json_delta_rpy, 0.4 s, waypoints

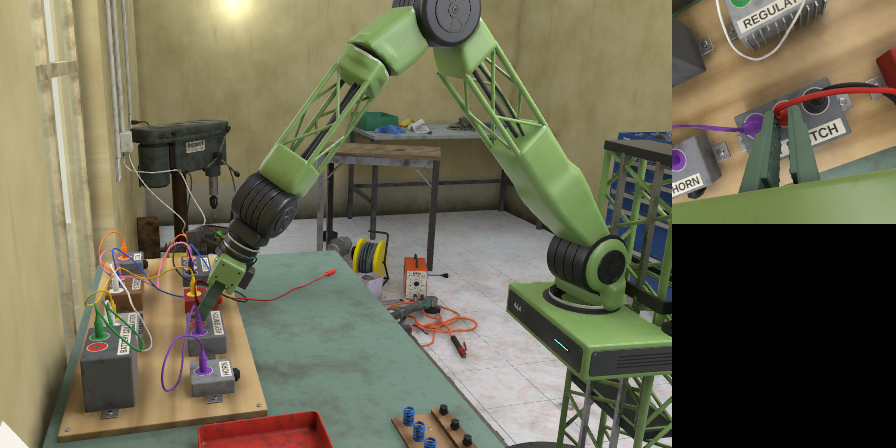R 935 176 910, 50 -5 -86, -9 -100 0, 10. Base. Camera 882 1216 1374, -18 -95 -27, -98 18 2

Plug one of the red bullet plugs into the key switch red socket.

{"arm": {"position": {"x": 2.3, "y": 0.1, "z": -20.0}, "grip": 0.00}, "base": {"forward": 0.0, "left": 0.1, "turn_left": 0.0}}
